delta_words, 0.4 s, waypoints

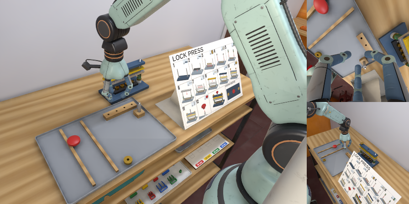R -99 475 600, -1 100 1, 43 0 90, 39, tips 0 -27 147, 24 14 147, -24 14 146. Base. Camera 612, 6 64 77, 100 -9 0

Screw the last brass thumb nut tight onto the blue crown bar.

R right 23 down 24 near 66 ccw 42 open 1t500500500i499500499m500499500 B500500500
